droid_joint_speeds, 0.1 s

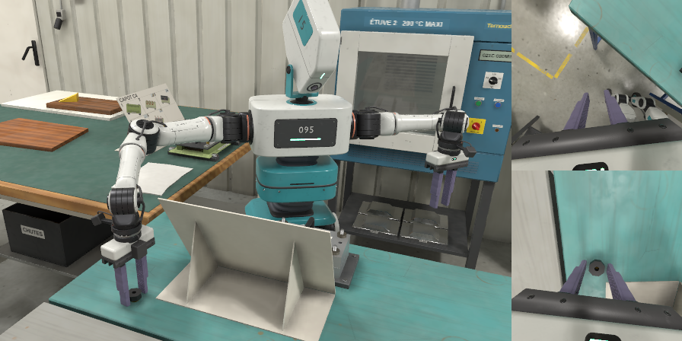R joints 103 59 -119 63 -75 77 -51, 515 -516 917, 0 1 -100, -78 63 0, 49. L joints 104 92 -88 126 -81 103 -128, 310 399 1028, 0 0 -100, 28 -96 0, 36. Torso joints 387. Base. Camera 1473 -348 1622, -92 13 -37, 14 99 1

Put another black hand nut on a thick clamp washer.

[0.00, 0.00, 0.00, 0.00, 0.00, 0.00, 0.00, 0.82, 0.00, 0.00, 0.00, 0.00, 0.00, 0.00, 0.00, 0.72, 0.000, 0.000, 0.000, 0.00]
